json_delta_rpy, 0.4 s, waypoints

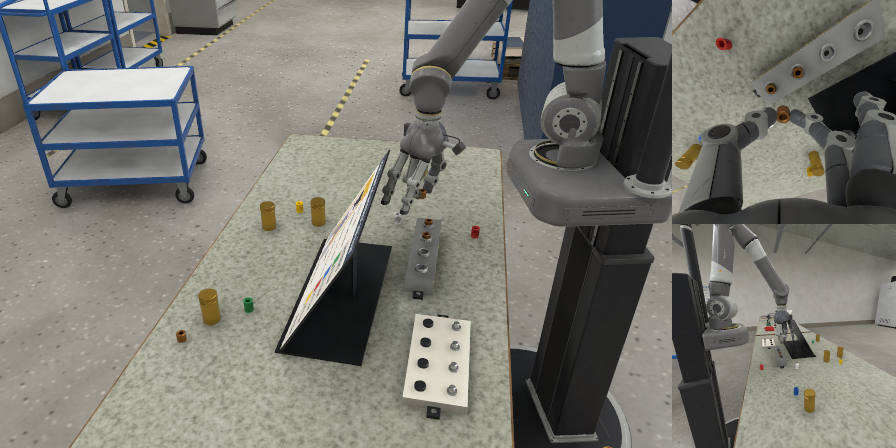R 372 -42 162, 1 -1 -100, 76 65 0, 15, tips 0 -21 175, 30 99 175, 0 17 178, -30 98 175. Base. Camera 616 1199 854, -2 -84 -54, -100 4 -2

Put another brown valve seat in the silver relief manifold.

{"arm": {"position": {"x": 5.9, "y": 91.5, "z": -12.9}, "rotation": {"roll": 0.7, "pitch": 0.4, "yaw": -10.7}, "grip": 0.00, "thumb": {"thumb_x": 0.0, "thumb_y": 6.4, "thumb_z": -2.2}, "index": {"index_x": 0.0, "index_y": -3.9, "index_z": 1.3}, "middle": {"middle_x": 0.0, "middle_y": -11.3, "middle_z": -4.0}, "ring": {"ring_x": 0.0, "ring_y": -3.2, "ring_z": 1.6}}}
